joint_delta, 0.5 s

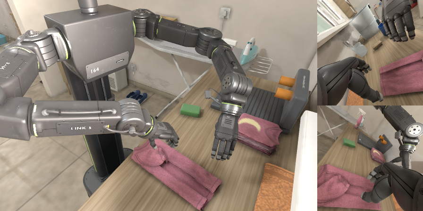R joints 92 43 -106 107 100 -39 -16, 477 -55 165, -3 4 -100, 28 96 3, 35, tips 12 16 105, 18 63 106, 3 63 106, -11 64 102, -23 65 92. L joints 81 31 -89 74 101 -49 -26, 608 60 162, -1 -5 -100, -44 89 -4, 63, tips 13 -1 105, 18 -76 105, 3 -77 105, -10 -78 102, -23 -78 91. Torso joints 827. Base. Camera 769 -354 647, -56 55 -62, 70 71 0

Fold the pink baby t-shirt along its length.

R504476454419402564708501t500500500i500500500m500500500r500499500l500500500 L526565416593366601799482t500490499i500508500m500510500r500510500l500510501 T498 B500500500
